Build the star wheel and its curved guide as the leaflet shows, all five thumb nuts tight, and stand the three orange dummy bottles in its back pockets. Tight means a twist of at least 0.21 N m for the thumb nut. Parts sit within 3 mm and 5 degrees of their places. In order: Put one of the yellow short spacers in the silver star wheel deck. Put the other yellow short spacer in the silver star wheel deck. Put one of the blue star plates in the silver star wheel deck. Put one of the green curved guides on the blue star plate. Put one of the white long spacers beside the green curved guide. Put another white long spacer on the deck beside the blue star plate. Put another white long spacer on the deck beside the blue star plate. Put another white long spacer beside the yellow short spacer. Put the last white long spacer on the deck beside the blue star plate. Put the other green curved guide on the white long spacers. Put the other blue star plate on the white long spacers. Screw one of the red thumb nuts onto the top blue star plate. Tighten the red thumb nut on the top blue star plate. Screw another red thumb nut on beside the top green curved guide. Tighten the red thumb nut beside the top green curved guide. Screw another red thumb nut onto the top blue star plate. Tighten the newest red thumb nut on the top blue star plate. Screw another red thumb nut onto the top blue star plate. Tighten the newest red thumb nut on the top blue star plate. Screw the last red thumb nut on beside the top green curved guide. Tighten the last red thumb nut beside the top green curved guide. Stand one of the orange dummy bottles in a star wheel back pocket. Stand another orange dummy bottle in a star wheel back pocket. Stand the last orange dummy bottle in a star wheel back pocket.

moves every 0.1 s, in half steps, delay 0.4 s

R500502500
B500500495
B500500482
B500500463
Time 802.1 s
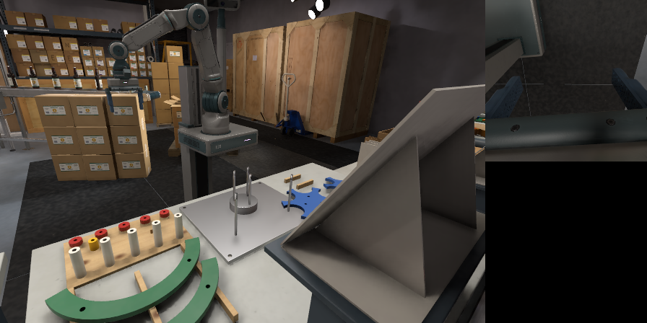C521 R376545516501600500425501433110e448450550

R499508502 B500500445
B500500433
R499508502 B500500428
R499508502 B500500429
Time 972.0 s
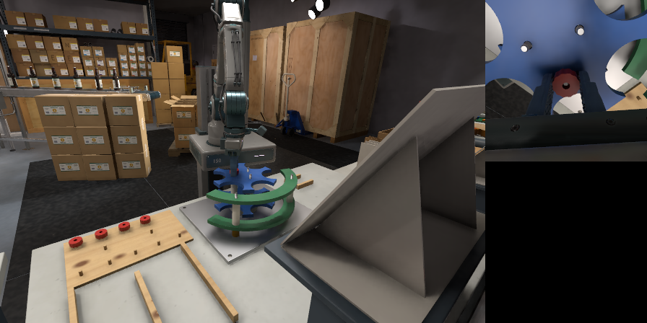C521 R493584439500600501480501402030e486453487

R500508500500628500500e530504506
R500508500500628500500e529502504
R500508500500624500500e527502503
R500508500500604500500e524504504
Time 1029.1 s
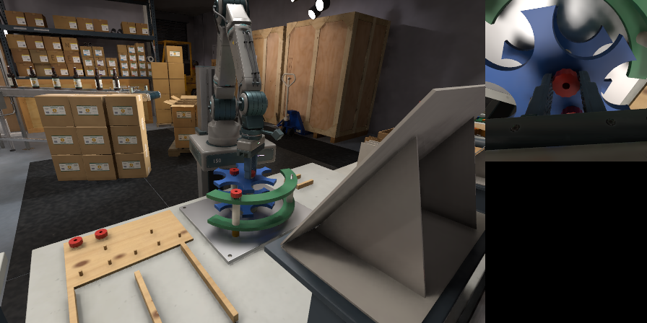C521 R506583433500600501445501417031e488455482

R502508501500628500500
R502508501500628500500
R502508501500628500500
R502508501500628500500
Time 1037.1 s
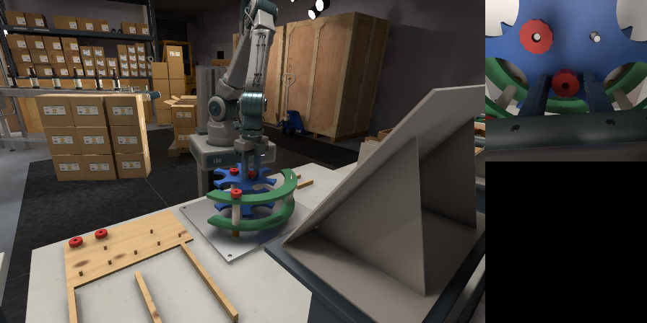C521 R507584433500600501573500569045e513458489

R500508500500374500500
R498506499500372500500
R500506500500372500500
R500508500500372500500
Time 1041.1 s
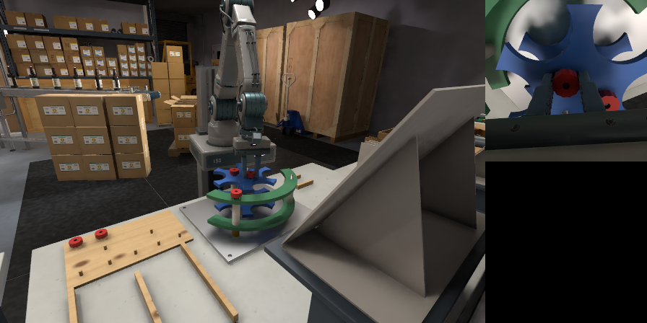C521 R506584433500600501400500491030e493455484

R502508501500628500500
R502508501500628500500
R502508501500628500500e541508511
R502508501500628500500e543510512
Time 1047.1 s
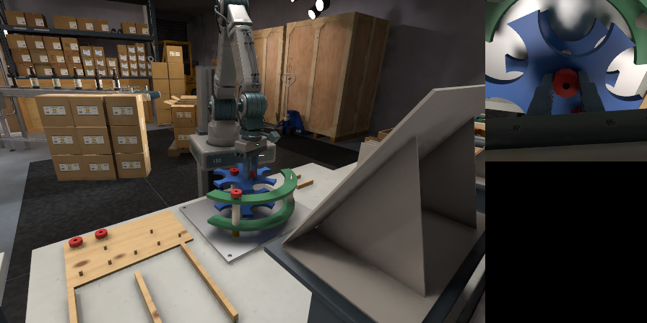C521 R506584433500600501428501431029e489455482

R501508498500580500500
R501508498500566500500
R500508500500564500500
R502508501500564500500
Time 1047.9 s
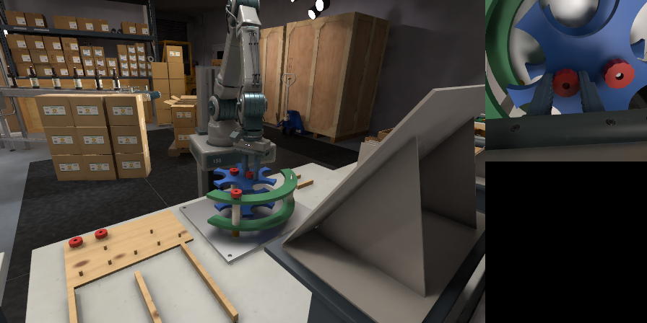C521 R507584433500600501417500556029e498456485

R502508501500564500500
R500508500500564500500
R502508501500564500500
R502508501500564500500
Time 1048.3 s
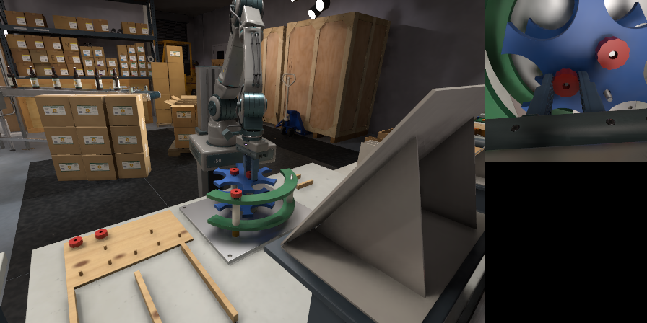C521 R507584433500600501449499586029e501456486

R502508501500562500500
R500502500500490500500
hold
hold
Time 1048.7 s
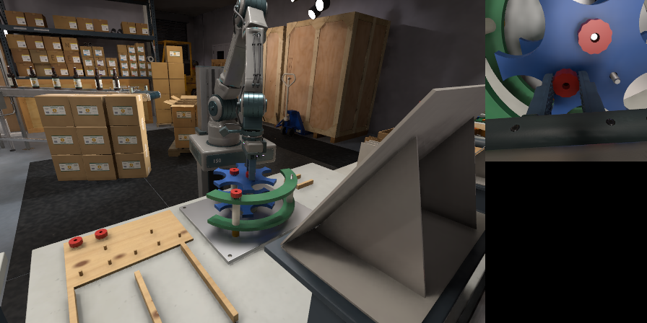C521 R507584433500600501491499600029e505456487

hold
hold
R500502500500524500500
R500502500500546500500
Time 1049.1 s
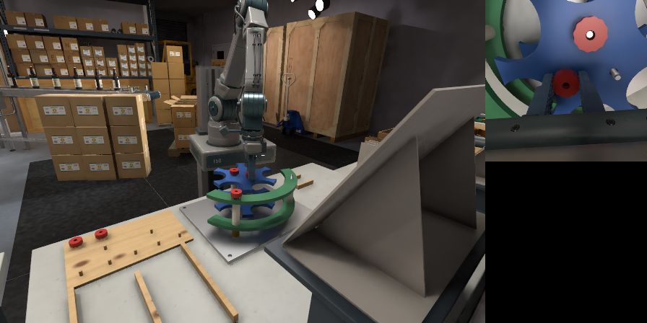C521 R507584433500600501493499600029e505457487

R500502500500540500500
hold
hold
hold
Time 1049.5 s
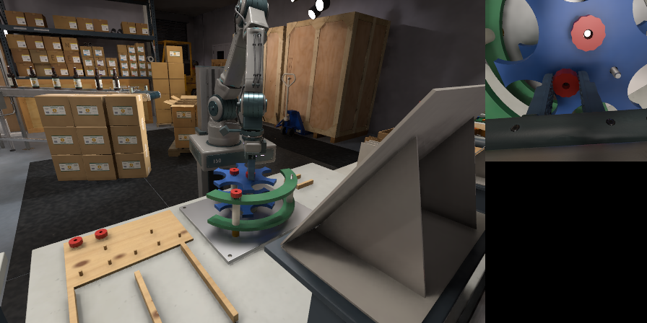C521 R507584433500600501503499600029e506457487

R500502500500500500500
hold
hold
hold
R500502500500500500515
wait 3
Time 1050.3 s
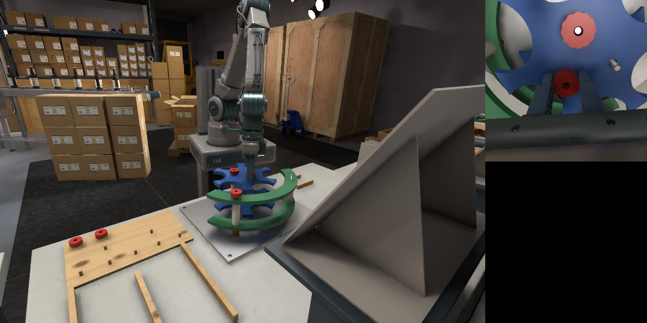C521 R507584433500600501514499599029e507457487

hold
hold
R499486502500504500500
R496462500500502500508
R482446497500492500500
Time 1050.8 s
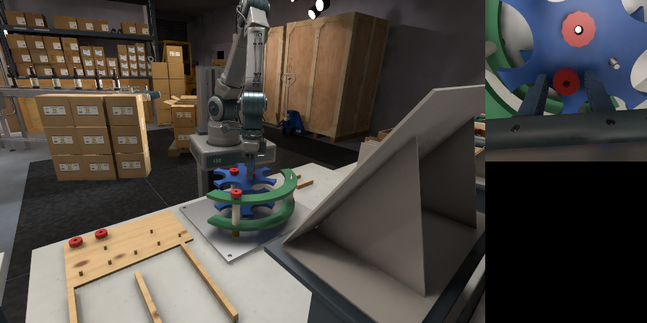C521 R507583433500600501514499599044e507457488

R463448489500480500500
R431470478500470500500
R403496468500462500500
R384522462500458500500
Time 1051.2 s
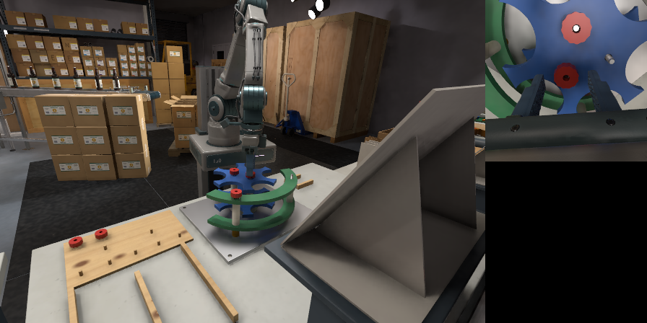C521 R506578433500600501514499599052e505455491

R380536460499458502500
R379544462499456502500
R379546462499456502500
R377550461500456500500
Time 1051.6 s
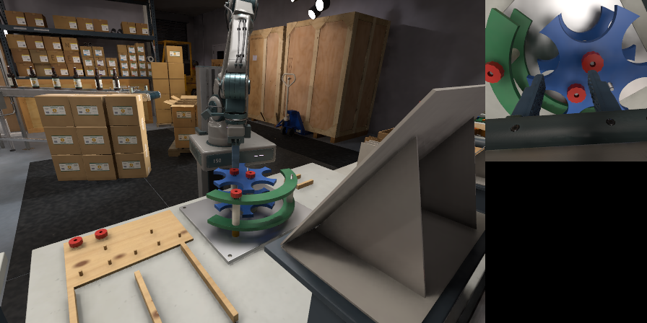C521 R491571428500600501492499600052e497452492

R378550459500456500500
R379548462500454500500
R379548462497454501500
R379548462497456501500
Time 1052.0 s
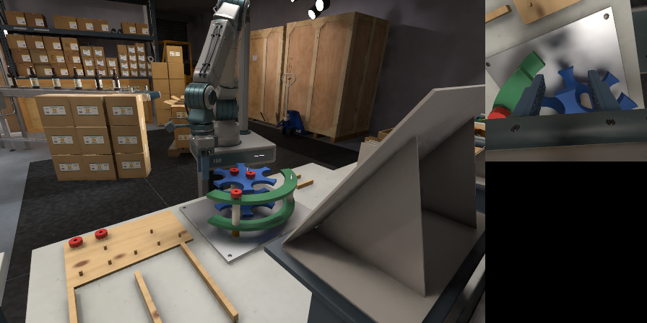C521 R467579420500600500463499593052e490457479

R380548460500456500500
R380548460500456500500
R381550463500456500500
R383554464499456502500
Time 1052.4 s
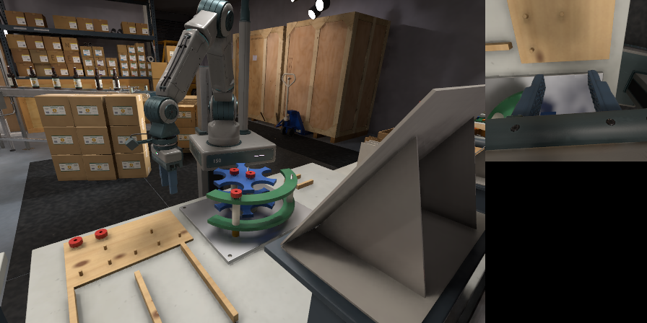C521 R442587413500600500435500576052e476464466

R387558463499456502500
R401562467500460500500
R421562476500468500500
R452554484497476501500
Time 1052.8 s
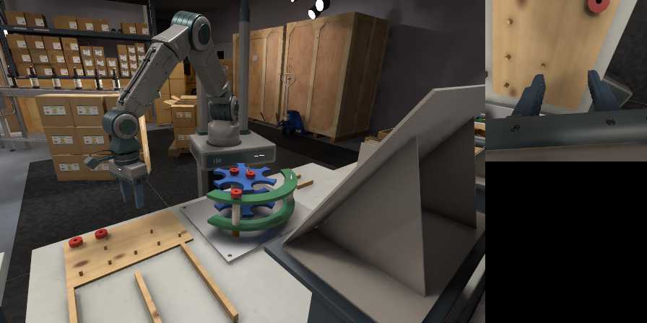C521 R418596405501600501415501553052e459475456

R477542493497484501500
R494526498
hold
hold
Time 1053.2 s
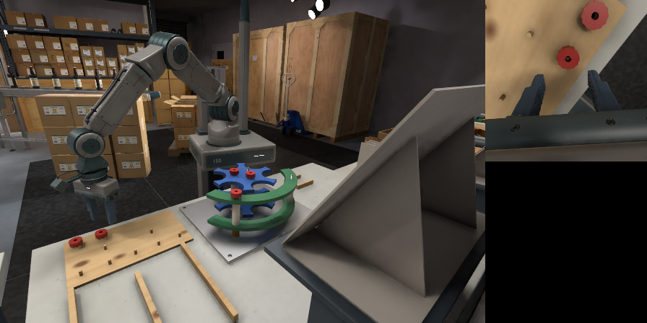C521 R399607399501600501405501530052e443490450

hold
hold
R504518491502498501500
R504530484502496501500
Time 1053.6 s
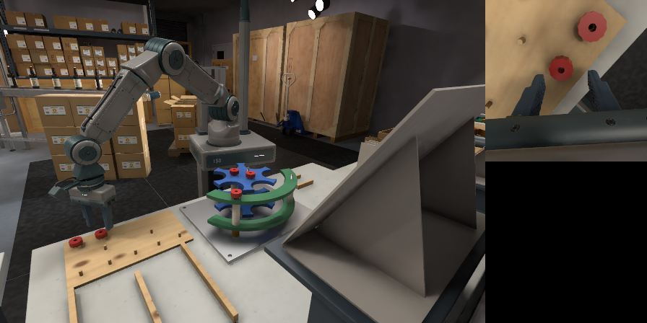C521 R398610399501600500403501525052e440494449

R505540487
R500540494
R502530501
R500518500
hold
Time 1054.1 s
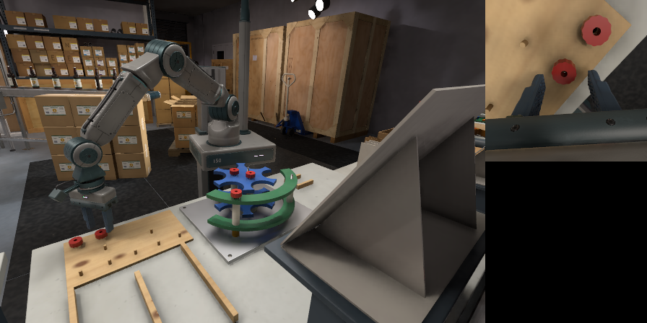C521 R399612397501600501403501524052e440496448

hold
R500508500500500500460
R500508500500500500460
R500506500500500500460
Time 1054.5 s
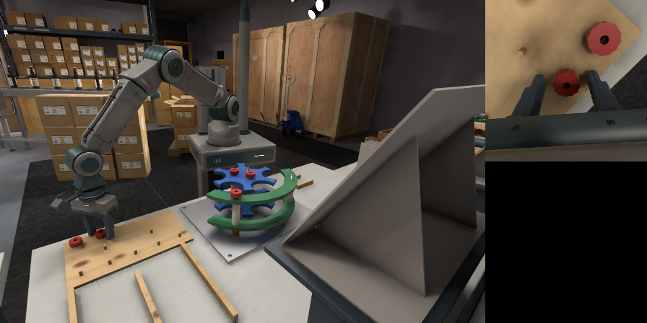C521 R399617397501600501403501523052e439499446

R500508500500500500490
R500508500500500500490
R500508500500500500490
hold
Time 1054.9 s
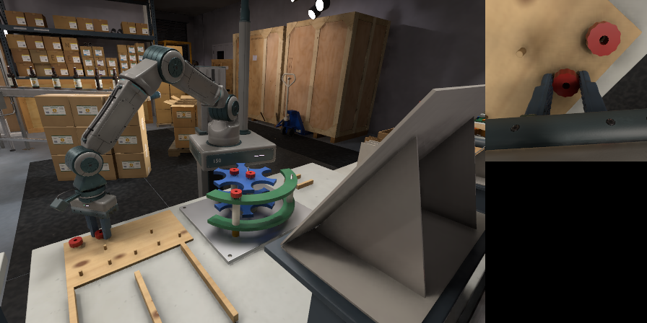C521 R399617397501600501403501523031e439499446

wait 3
R502500501
R502490501
R500476500
R501464503500496500500
R518454510500480500500
R538450518500460500500
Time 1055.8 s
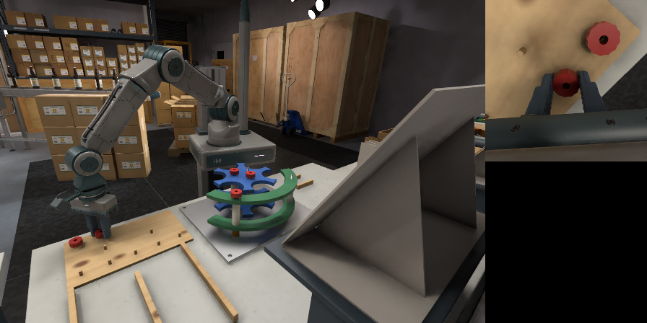C521 R399616397501600501403501523031e439499446

R567450532500440500500
R590452544500426500500
R606456551500418500500
R612460554502416501500
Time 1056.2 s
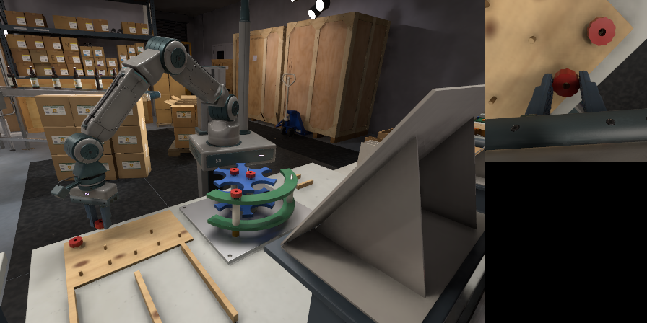C521 R401607398501600501401501515031e441493449

R612464554503416499500
R614464554503416499500
R612464554501416498500
R614466554501416498500
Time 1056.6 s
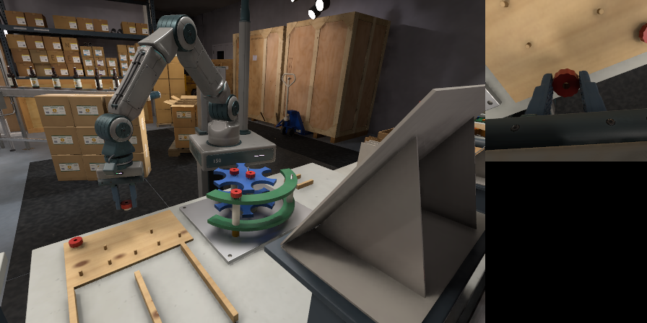C521 R419596407500600500407500463031e448477459

R612466554500416500500
R614466554502416501500
R614466554503416499500
R614466554503416499500
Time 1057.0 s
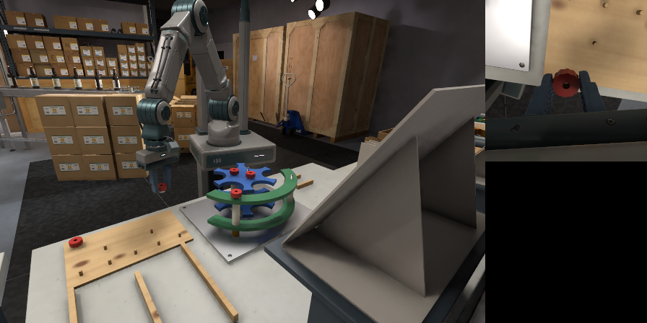C521 R442587417500600500443500418031e456464471

R612466554501416498500
R614466554501416498500
R614470554501418498500
R614478554503418499500
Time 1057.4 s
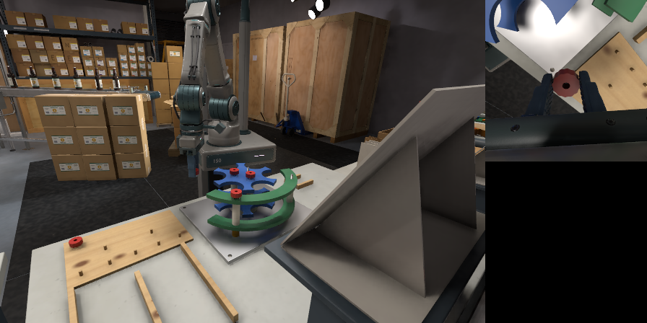C521 R465578428500600501499501400031e465455484

R608498552503422499500
R596518545501430498500
R567542531501442498500
R537554516501456498500
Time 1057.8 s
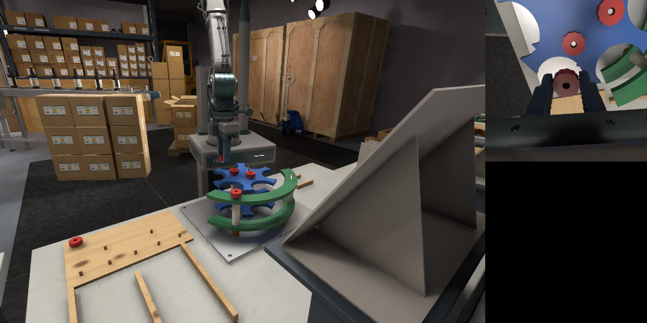C521 R487570439500600500555500417031e474449497

R515548506501474498500
R504530500
hold
hold
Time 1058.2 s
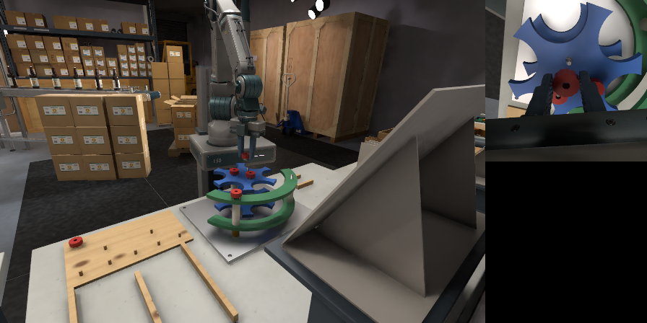C521 R504574448500600501587501451031e478448499

hold
hold
hold
R499510502
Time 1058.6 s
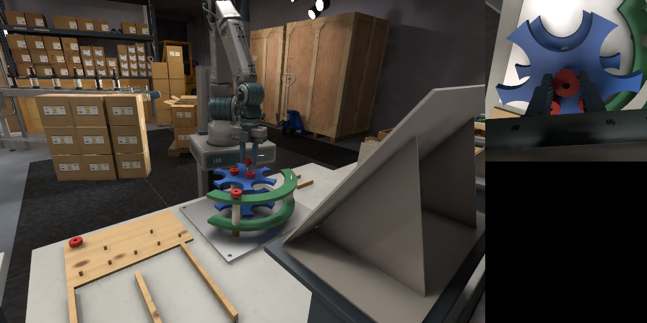C521 R505578448500600501590500457031e477450494

R499514502
R499518502
R499518502
R500518500
R500518500
R500520500
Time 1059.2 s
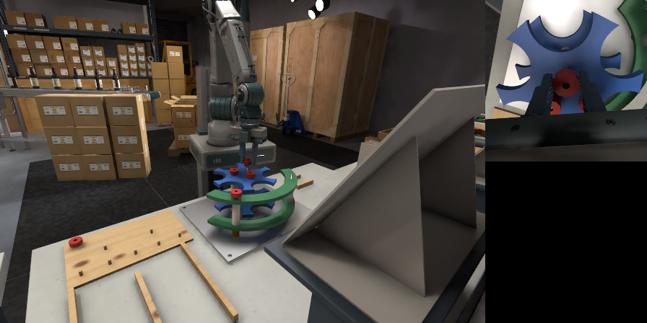C521 R505578448500600501590500457031e477450493

R500518500
R500514500
hold
hold
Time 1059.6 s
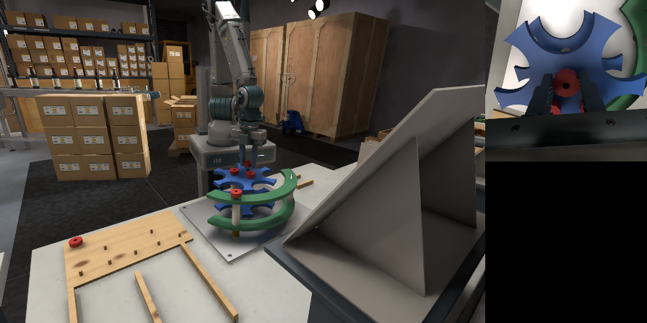C521 R505580448500600501590500457031e477451491

hold
R500510500
R500512500500508500500
R500512500500550500500
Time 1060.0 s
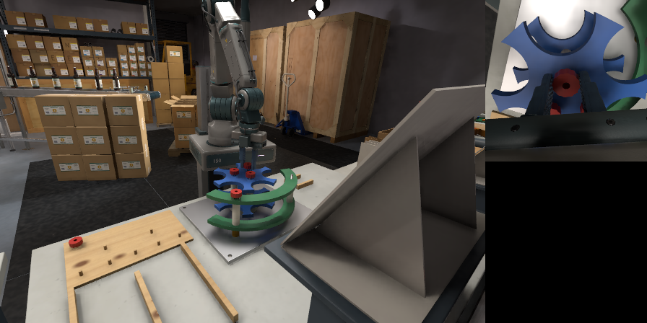C521 R505582448500600501590500457031e477451490

R500510500500596500500
R500510500500622500500
R500510500500628500500
R500510500500628500500
R500510500500628500500
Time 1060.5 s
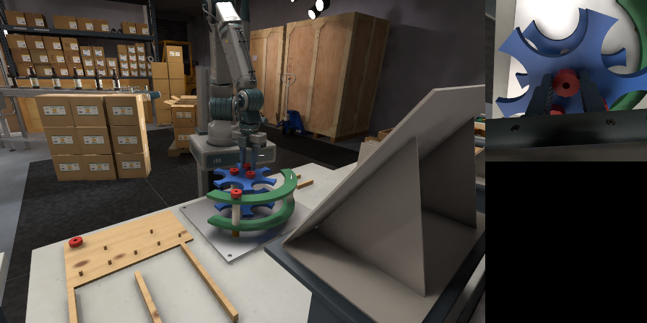C521 R505582448500600501579500439031e478452489

R499508502500628500500
R499508502500628500500
R499508502500628500500
R499508502500628500500
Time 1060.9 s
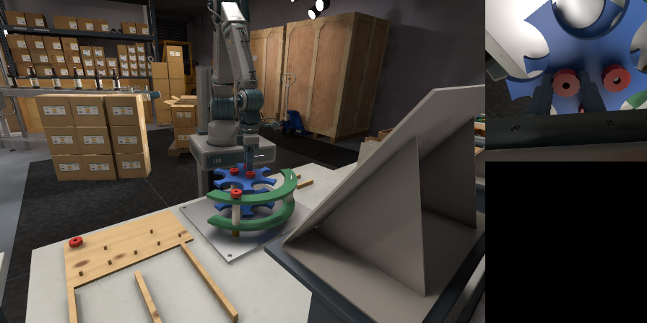C521 R505582448500600501502501400031e482451491

R499508502500630500500
R501508503500630500500
R501508503500628500500
R501508503500628500500
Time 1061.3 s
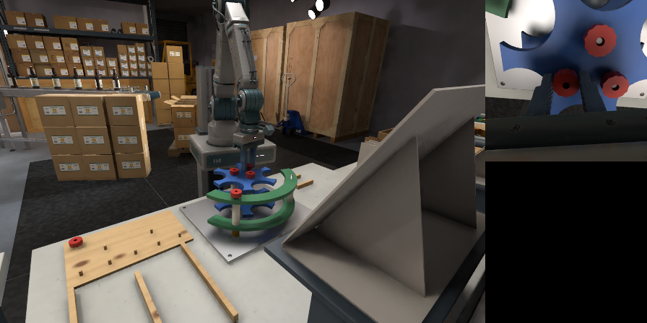C521 R505583448500600501423500436031e486451492

R501508503500628500500
R501508503500628500500
R501508503500628500500
R501508503500628500500
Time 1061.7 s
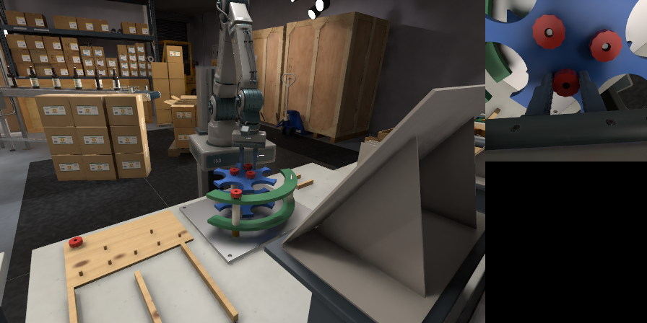C521 R505583448500600501402500520031e490451493

R501510503500628500500
R501510503500628500500
R501510503500628500500
R501510503500620500500
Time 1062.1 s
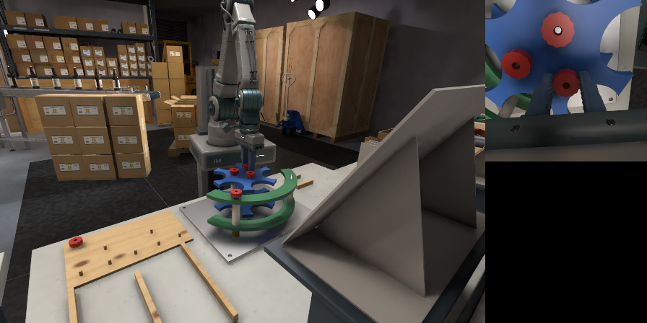C521 R505583448500600501455499589031e493451494

R502510501500580500500
hold
hold
hold
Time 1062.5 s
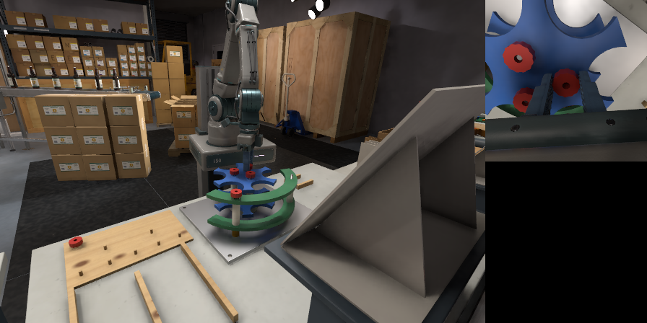C521 R505583448500600501541499591031e497451496

R500502500500500500500
hold
hold
hold
R502506501500498500514
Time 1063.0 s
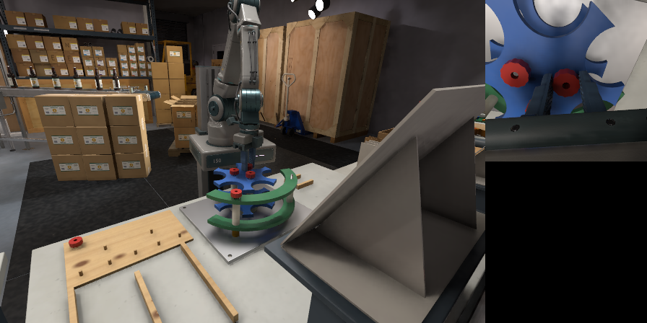C521 R505583448500600501562499579031e499452496

R502508501500488500512
R502510501500446500500
R500510500500404500500
R499508502500380500500
R499508502500374500500
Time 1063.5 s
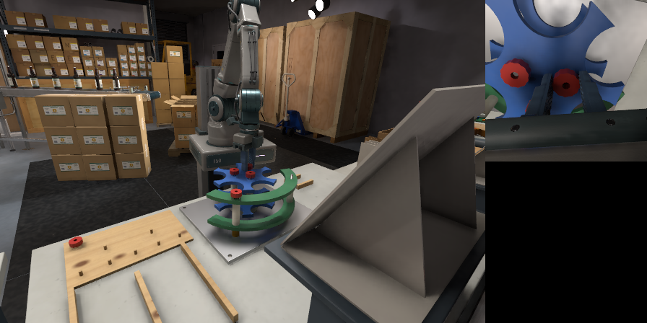C521 R505583448500600501562499579032e499452496

R500508500500372500500
R501508498500374500500
R501508498500374500500
R500508500500374500500
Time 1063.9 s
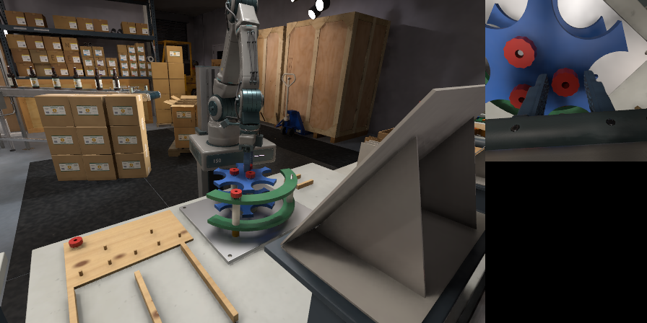C521 R505583448500600501511499599043e497451495

R500508500500374500500
R497508501502374501500
R497508501502374501500
R500508500500374500500
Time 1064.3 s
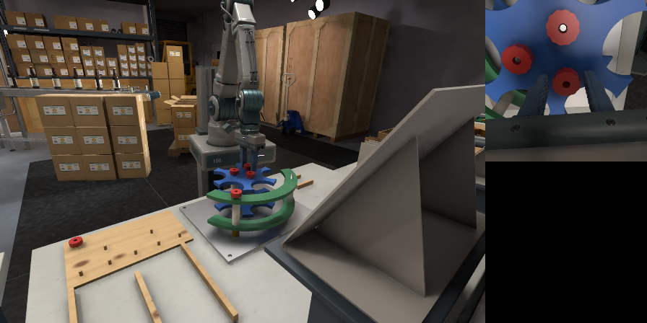C521 R505583448500600501430499571043e493451494

R500508500500374500500
R500508500500374500500
R500508500500374500500
R500508500500374500500
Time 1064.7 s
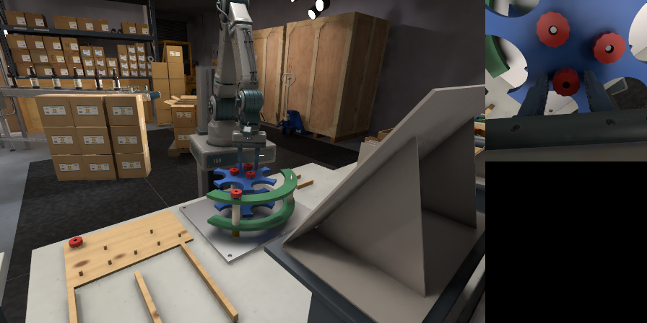C521 R505583448500600501400500491043e489451493

R500508500500374500500
R500508500500374500500
R498508499500374500500
R498508499500374500500
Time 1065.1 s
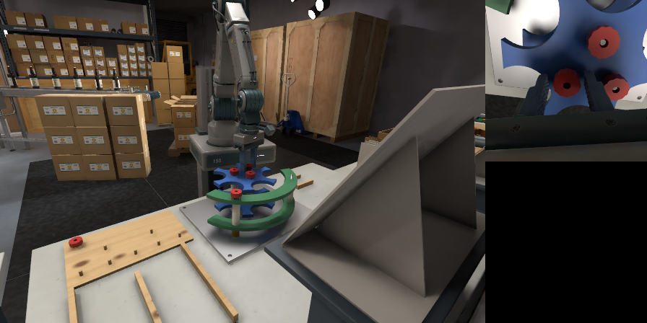C521 R505583448500600501444501417043e486451492

R500508500500374500500
R500508500500374500500
R500508500500374500500
R500508500500374500500
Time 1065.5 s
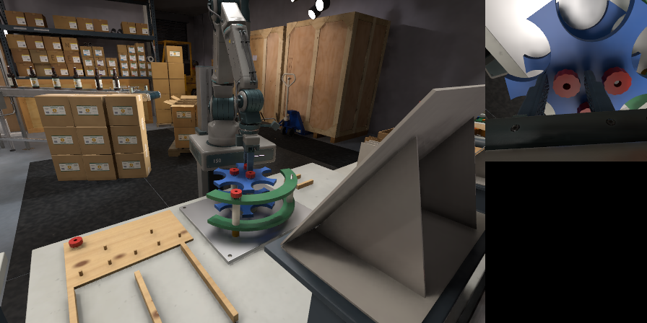C521 R505583448500600501528501404043e482451490

R500508500500374500500e467506486
R500508500500382500460
R500508500500422500460
R500508500500474500469
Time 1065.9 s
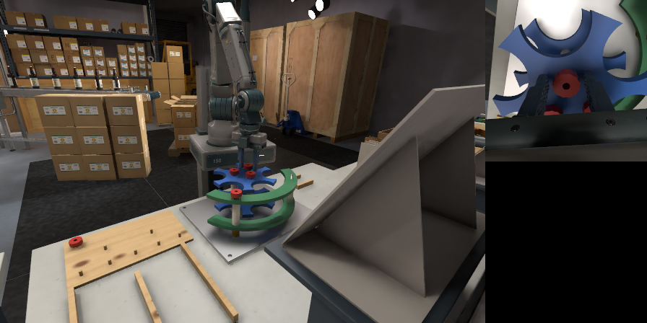C521 R505583448500600501592500461043e477452489

R500508500500542500500
R500508500500594500500
R500508500500622500500
R500508500500628500500
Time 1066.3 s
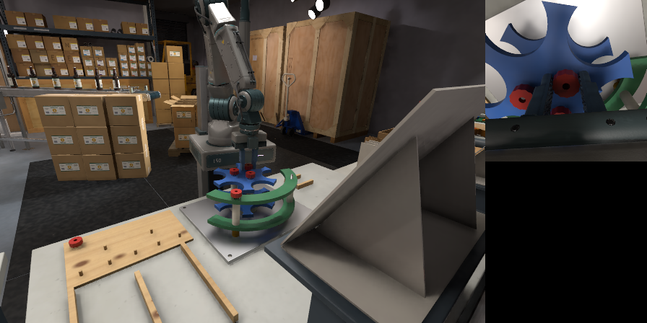C521 R505583448500600501593500536031e472453486

R500508500500628500500
R500508500500628500500
R500508500500628500500
R500508500500630500500
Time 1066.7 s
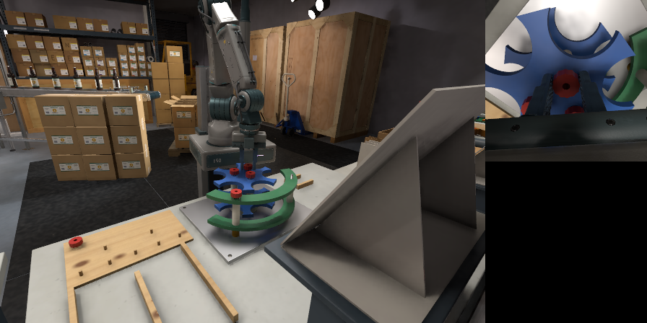C521 R505583448500600501599500486031e475452488

R500508500500630500500
R500508500500628500500
R499508502500628500500
R499508502500628500500
